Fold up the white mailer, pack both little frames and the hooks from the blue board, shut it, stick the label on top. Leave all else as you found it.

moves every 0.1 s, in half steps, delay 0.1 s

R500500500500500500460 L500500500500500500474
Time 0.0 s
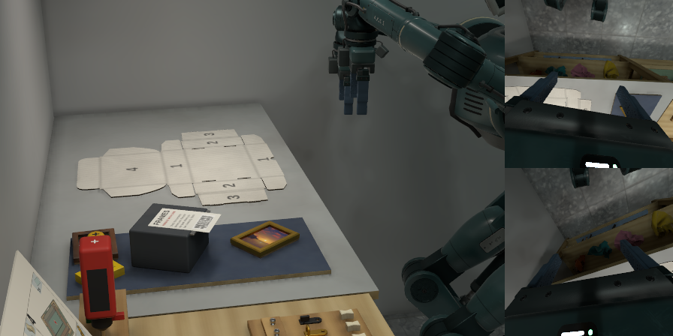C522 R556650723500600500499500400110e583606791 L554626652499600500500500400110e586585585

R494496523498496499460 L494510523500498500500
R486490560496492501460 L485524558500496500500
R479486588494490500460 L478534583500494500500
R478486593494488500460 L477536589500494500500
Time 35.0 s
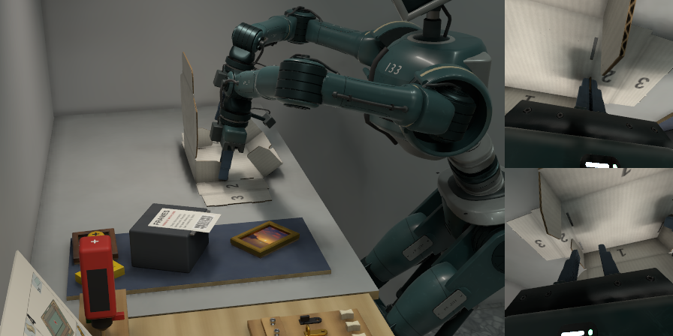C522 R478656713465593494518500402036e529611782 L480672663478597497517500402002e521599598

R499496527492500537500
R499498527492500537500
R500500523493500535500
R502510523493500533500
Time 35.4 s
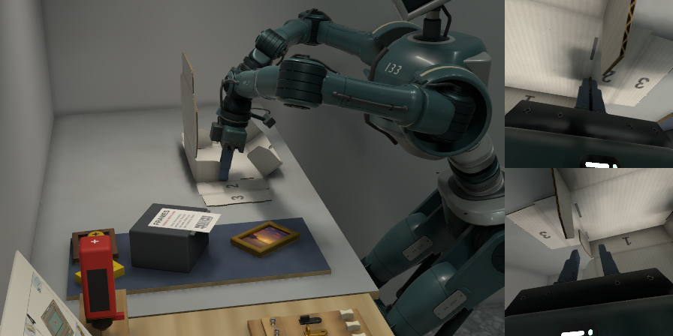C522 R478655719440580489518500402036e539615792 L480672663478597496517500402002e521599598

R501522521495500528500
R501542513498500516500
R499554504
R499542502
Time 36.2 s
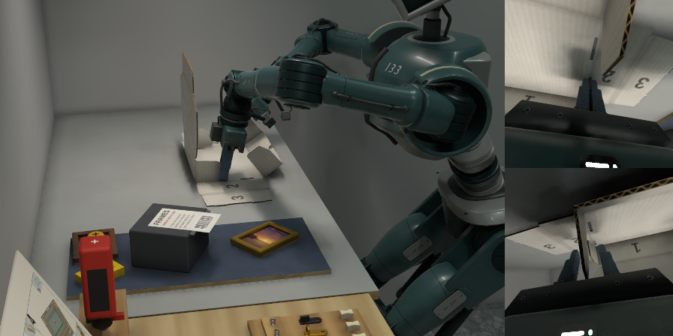C522 R479666723428568487518500402036e548623798 L480672663478597496517500402002e521599598

R498516501500498500500
R496528501500496500500
R488520499
R478504496
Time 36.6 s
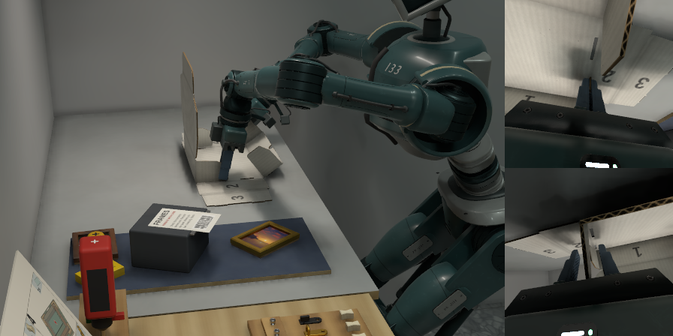C522 R478670723428568486520500402036e548624798 L480672663478597496517500402002e521599598

R475502493499500502500 L502508499
R473504493
R473508493
R471510490499500502500
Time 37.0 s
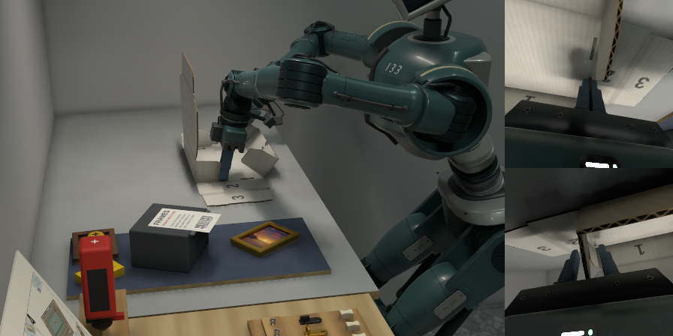C522 R473669722428568486520500402036e545624797 L480672663478598496517500402002e520599598

R471514490
R474518489499500502488
R476520490
R478522490499502504500
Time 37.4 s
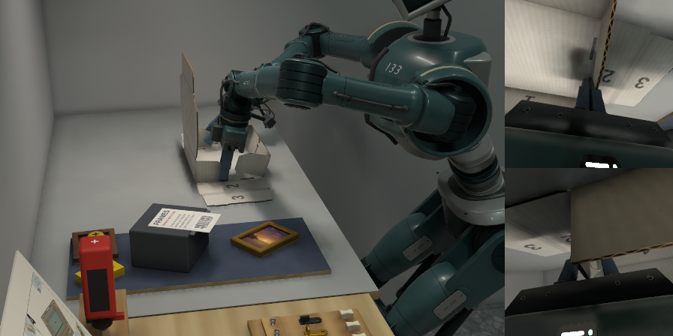C522 R466670720428567485520500402027e541625793 L480672663478598496517500402002e520599598

R480522491e485504488
R484524492e487506488
R489520493
R495514497
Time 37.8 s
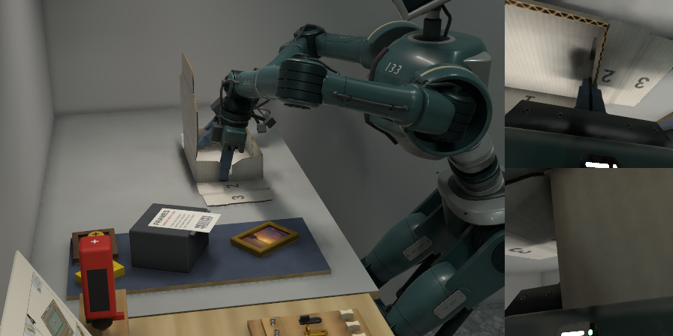C522 R463673718427567485520500402024e538625791 L480672663478598496517500402002e520599598

hold
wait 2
R499512498499500504487
hold
hold
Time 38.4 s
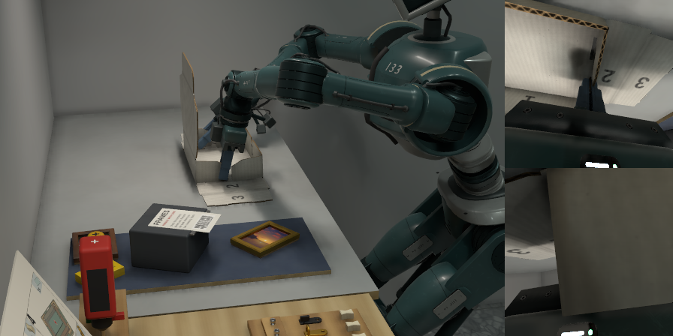C522 R463673718426566485520500402019e538626791 L480672663478598496517500402002e520599598

hold
R498512499501500502489
hold
hold
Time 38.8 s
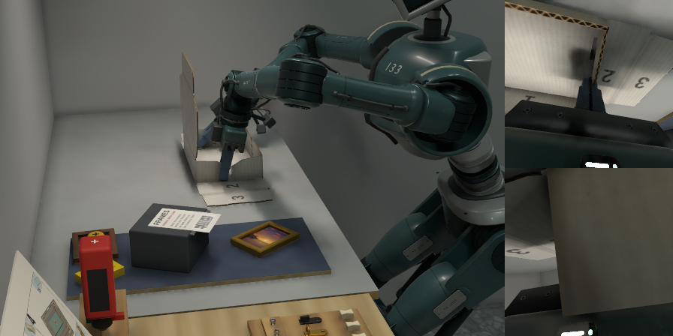C522 R463673718427566484521500402003e538626791 L480672663478598496517500402002e520599598

hold
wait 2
L502506501501498496518
L502504501
L502476501502498494500
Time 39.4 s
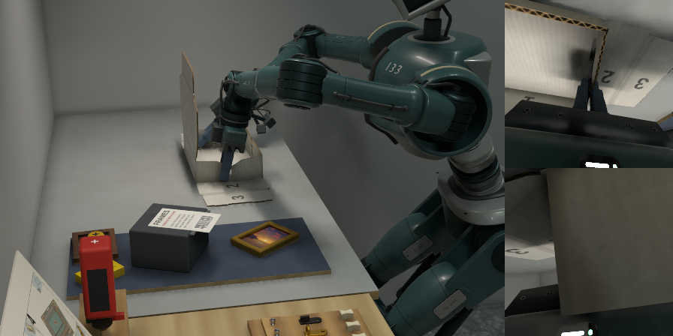C522 R463673718427566484521500402003e538625791 L480672663479598496518500402011e520599598

L502430499504496486500
L508420477505496483480
L520452441505498483500
L527488414506500485500e533496422
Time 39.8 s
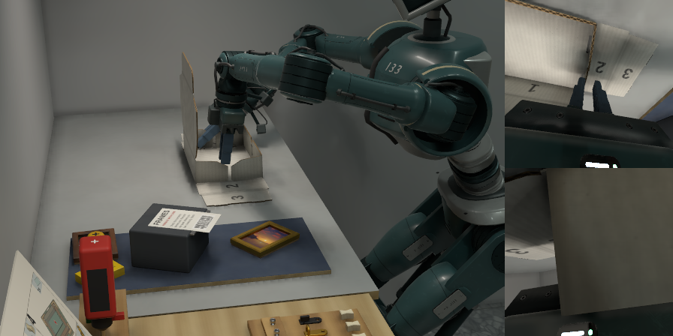C522 R463673718427566484521500402003e538625791 L482660659488599498520501402012e522596596

L530508400505500489500
L530516400504500491500
L529518406504500491500
L523514429502500492500
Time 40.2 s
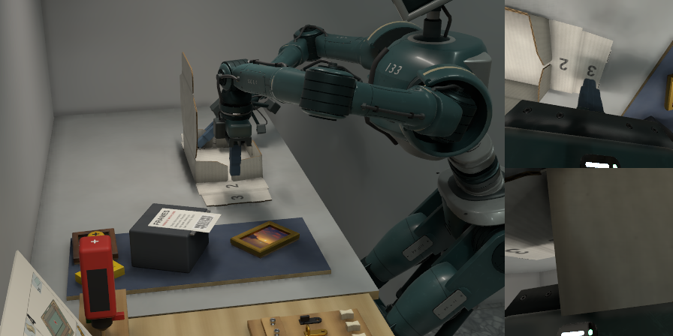C522 R463673718427566485521500402003e538626791 L489661638496600503520503402000e530597577

L513508460
L504504485501500498500
hold
hold
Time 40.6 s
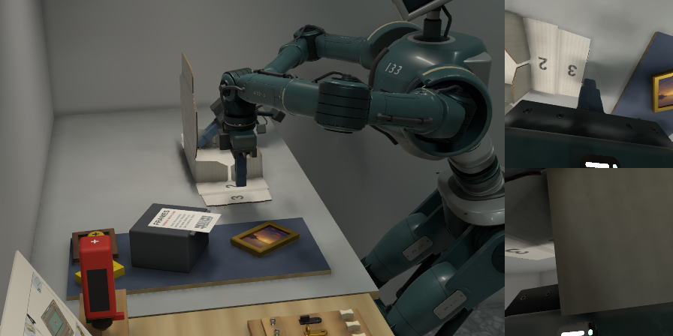C522 R463673718427566485521500402003e538626791 L491662630499600504520504402000e536600568

hold
hold
L499530498
L499558496e494518500
R498512501499502502500 L501562496
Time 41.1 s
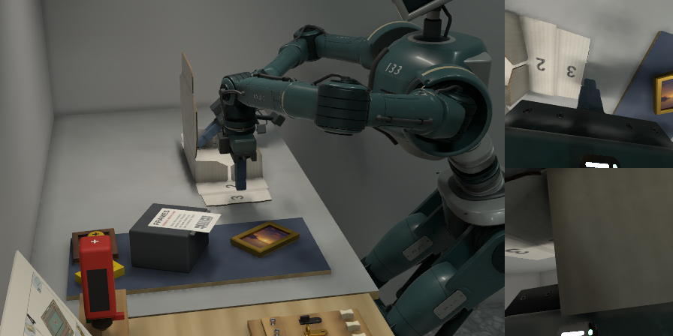C522 R463673718427566485521500402003e538626791 L491667630499600504520504402000e536601568

L499546502
L499530502498500499500
L497514503496500499500
L496506507
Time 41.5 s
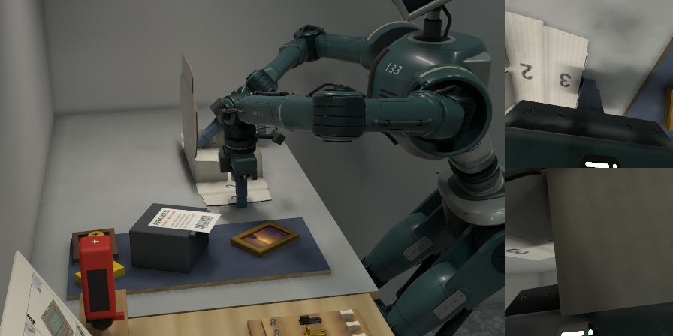C522 R463673718427566485521500402003e538626791 L491675630499600503520503402000e534605569

L497506512
L496506514
L496504515
L496500514512502501500
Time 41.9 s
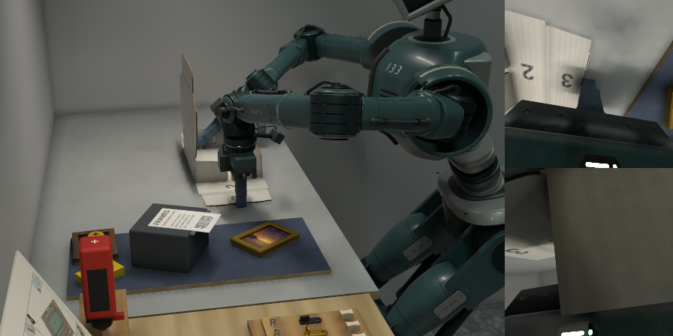C522 R463673718427566485521500402003e538626791 L491675631499600501521501402000e533604570

L497494510522502504500
L497484510531500506500
L497474512535500507500
L496470515535500507500
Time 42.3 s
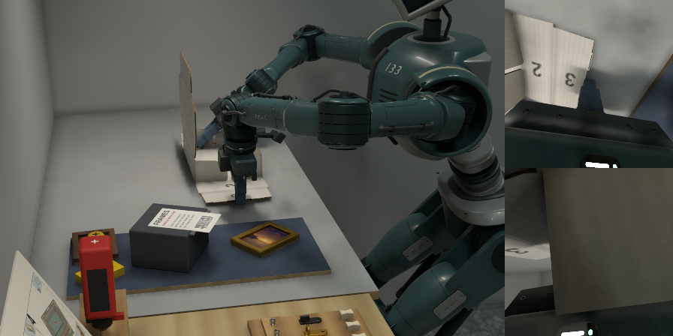C522 R463672718427566485520500402003e538626791 L491673632497598517520517404000e536607566

L494468521533500507500
L494468530531500506500e522508479
L493474535527500507500e511504490
L492486539517502505500
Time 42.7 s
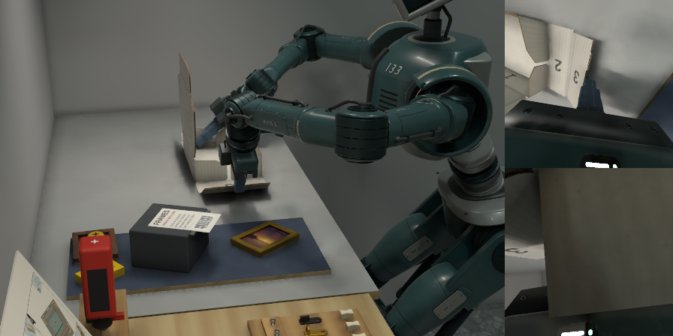C522 R462672718426566486519500402003e538626791 L490666636492592538519539410000e543609559

L491498541510502503500
L492514539502500501500
L493524535494500498500
L494508531488500497500
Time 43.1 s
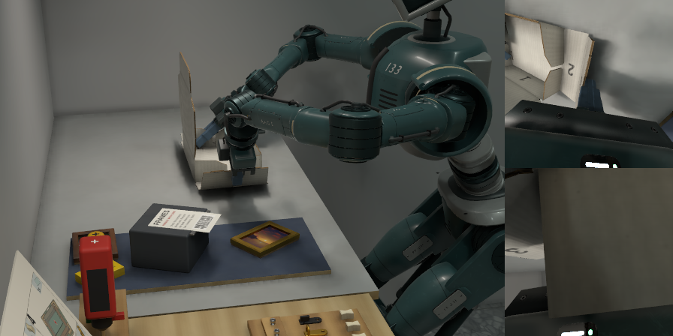C522 R462672718426566486519500402003e538626791 L489667643491590543518544412000e541610561

L492480531488500497500
L490466537486500496500
L492468539486500496514
L493474535483500495500
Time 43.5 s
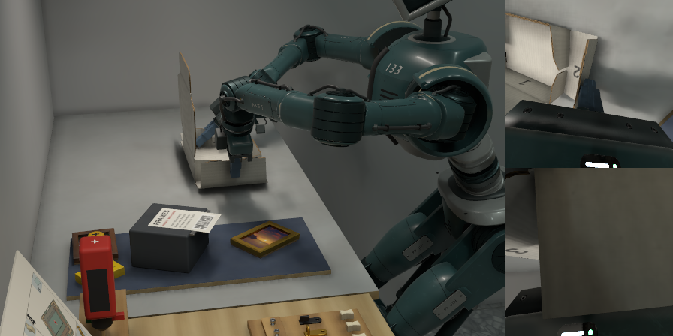C522 R462672719426566487518501402003e538626791 L488663649493594532519533407000e534606568

L493478527480500497526
L492482529478500496500e474464559
L492486531478500496522
L491492533481502495500
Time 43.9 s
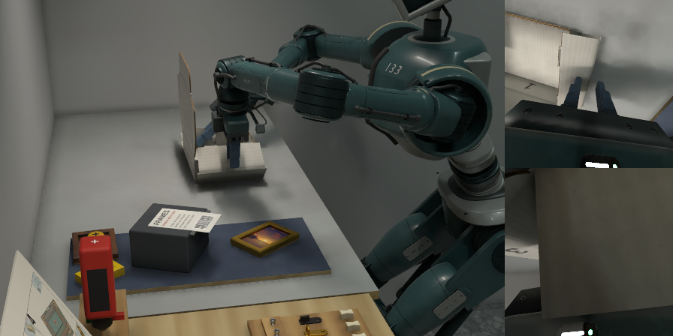C522 R462672719426566486519501402003e538626791 L486659655496598517520517404031e528599580

L492496531483500495520
L493498525486500498500
L494500523492500500518
L492508523500500500500
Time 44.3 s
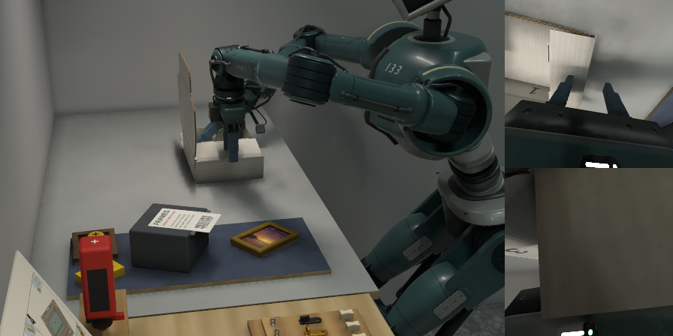C522 R462672719426566486519501402003e538626791 L485657661499600506520506402060e523596593

L488514522504500501500
L486522521506500508500
L484528521508498519486
L484528514499498527500
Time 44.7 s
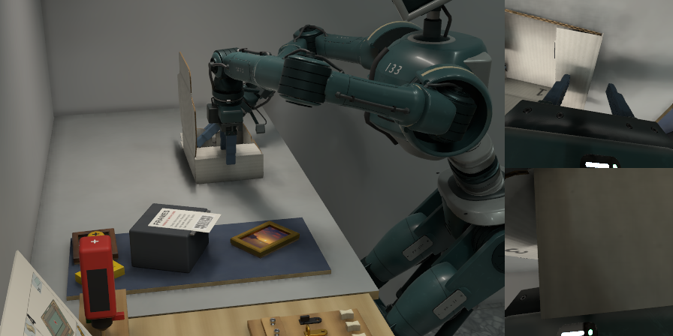C522 R462672718426566486519501402003e538626791 L483660666494599509520510402067e522597596

L481524508488496530482e501478521
L481522501478496529500
L483526495474498528491
L482526489480498530500
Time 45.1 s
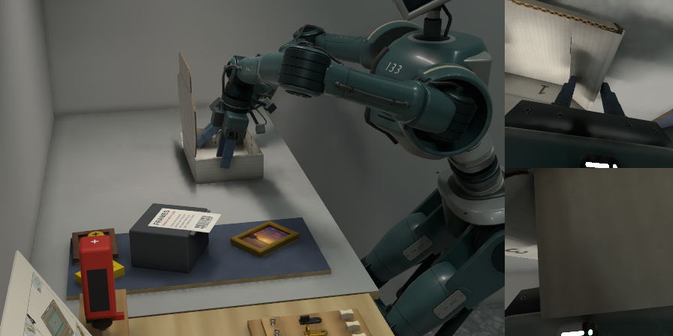C522 R462672718426566486519501402003e538625791 L480665668473596499520504402042e522594600

L484522483487498534491
L486516482490500537500
L488510484490500537491
L488508484491500535500e503486519
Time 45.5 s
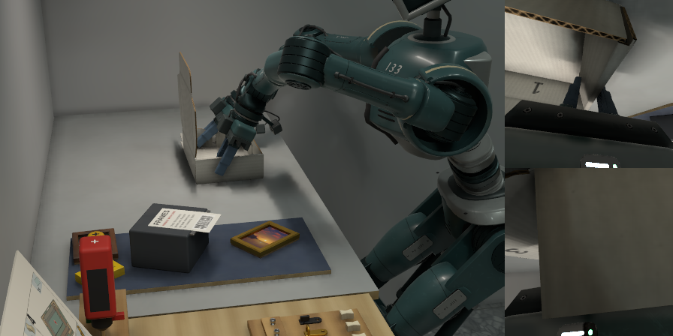C522 R462672718426566486519500402003e538625791 L477668665449586491520501402026e522591604

L485508479491498533493e503488519
L485512479492498529500
L486516482492498523493
L488522482493496513500
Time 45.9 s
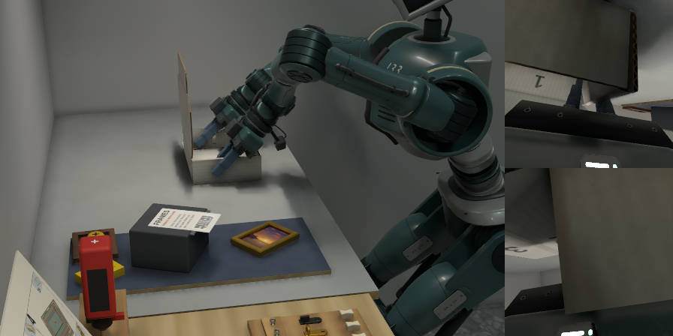C522 R462672718426566485520500402003e538626791 L475668664430571489518502402023e523589608

L491528485
L493528486
L493528486493494494490
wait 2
L493534486
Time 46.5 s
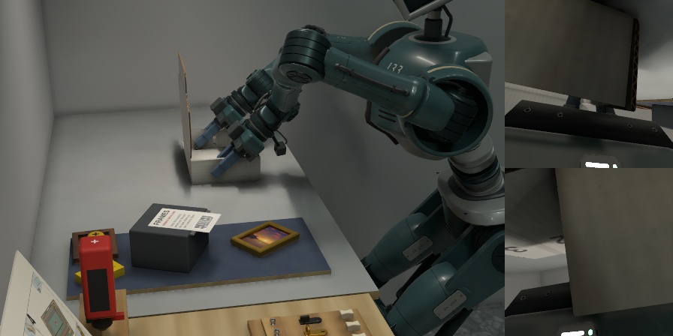C522 R463672718426565485520500402003e538626791 L474668664426567489518503402023e522589609

L493538486
L493540486
hold
hold
hold
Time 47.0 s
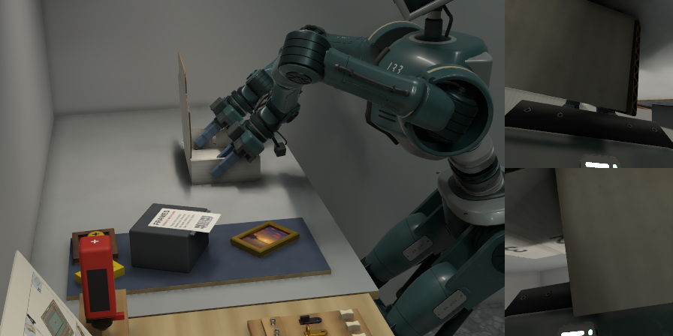C522 R463672718426565485520500402003e538626791 L474669664426566489518503402024e522590609

L498526485
L500516485
L500506485
L499500487
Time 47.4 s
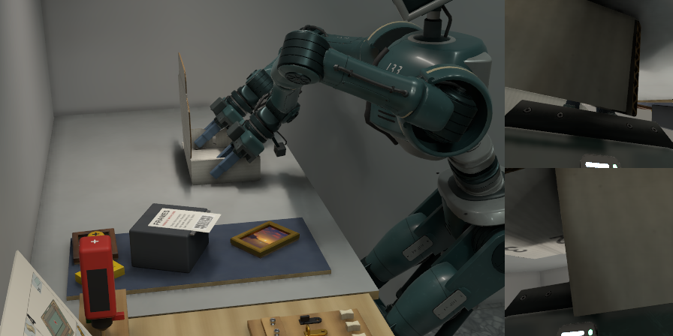C522 R463672718426565485520500402003e538626791 L474669664426567489518503402023e522590609

L499498487
L498500491495496497490
L498504491495496497490
L498504491495496497491
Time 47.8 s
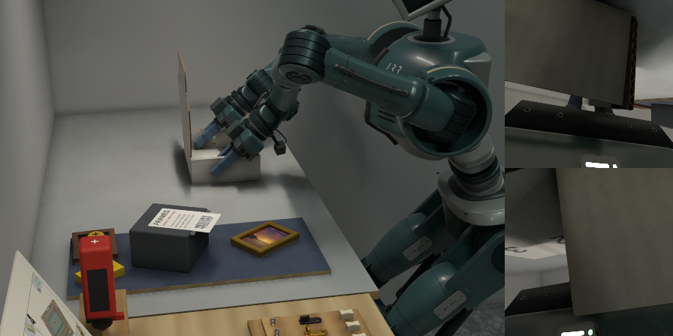C522 R463672717426565484520500402003e538626791 L474668663427567488518502402018e522589608

L498504493495496497491
L498504493497496497492
L498504493497496497492
L499504496497496497493
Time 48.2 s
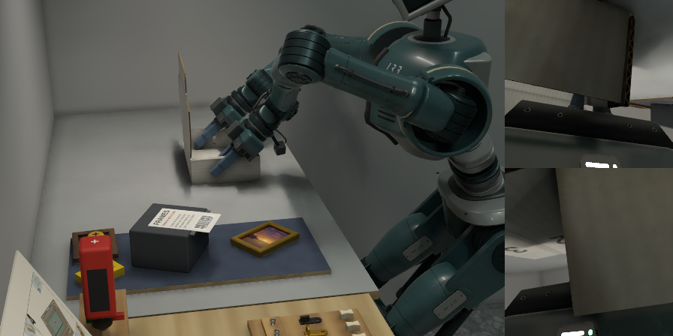C522 R463672717426566485520500402003e538626791 L474668662427568488518502402013e522589608

L499502496497496497494
L499504498497496497494
L498504499496498499495e501494511
L498504499498498499495
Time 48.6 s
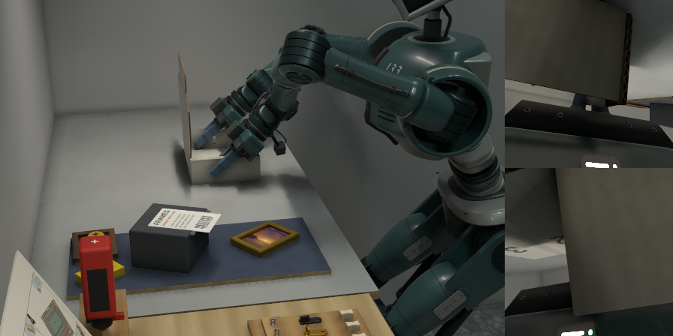C522 R463672717426566485520500402003e538626791 L474668662428568487519501402010e522589608

L498502499499496498495
hold
hold
L498502499501496498510
L498502499501496498505
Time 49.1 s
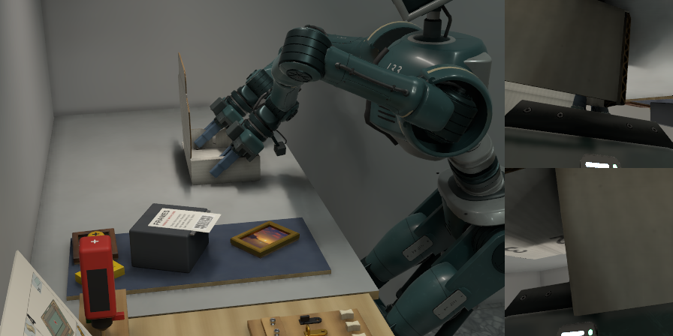C522 R462672717426566485520500402003e538626791 L474668662428568487518500402009e523588609

L496504501
L492508500498502499500
L486512496498508499500
L488512497
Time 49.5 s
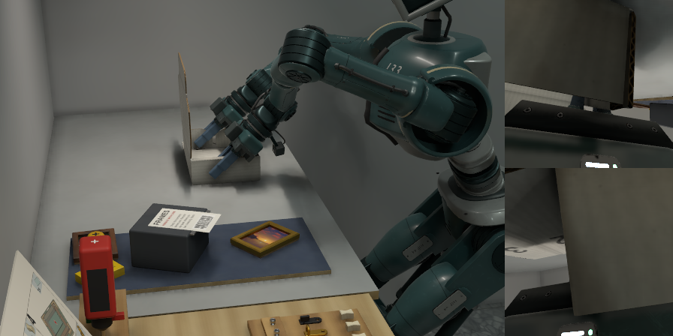C522 R462672717426566485520500402003e538626791 L473669662428568486519500402014e522589609

L491516496500502500486
L492514498500500500500
hold
hold
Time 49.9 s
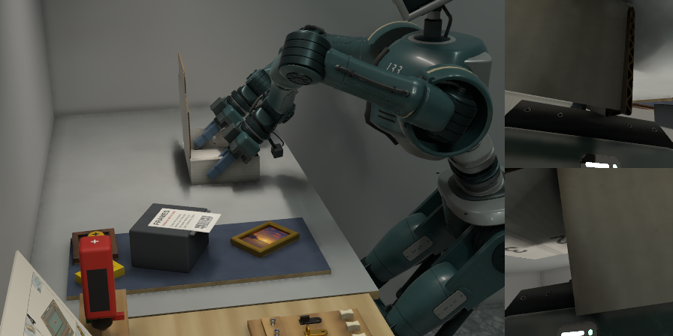C522 R463672718426566485520500402003e538626791 L472669662428568488516500401009e522590607

hold
L494522498
L494528498
L494530498
